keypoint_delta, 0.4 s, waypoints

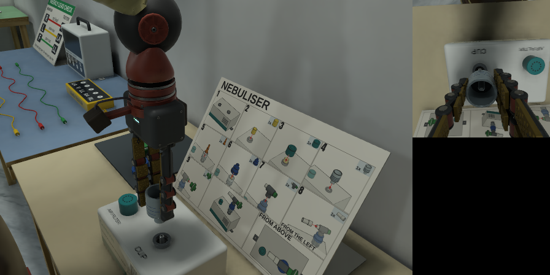R -72 367 450, -1 100 0, -59 -1 81, 40. Camera 550, 1 49 87, 100 -1 0

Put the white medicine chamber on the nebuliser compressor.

R501521497494501507505501493
